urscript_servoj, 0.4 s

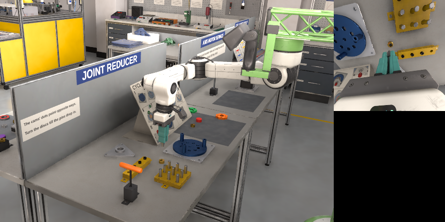R joints 21 83 -90 97 -97 90 -94, 740 229 960, 1 0 -100, 16 99 0, 9. Torso joints 431. Base. Camera 364 1418 1570, 27 -89 -36, -95 -31 4
servoj([0.3682, 1.4462, -1.5751, 1.7000, -1.7016, 1.5788, -1.6483])
rq_move(231)
set_torso([0.431])
set_base([0.000, 0.000, 0.0000])

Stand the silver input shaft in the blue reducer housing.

servoj([0.6290, 1.4274, -1.6199, 1.9795, -1.7223, 1.5842, -1.6260])
rq_move(255)
set_base([0.000, 0.000, 0.0001])
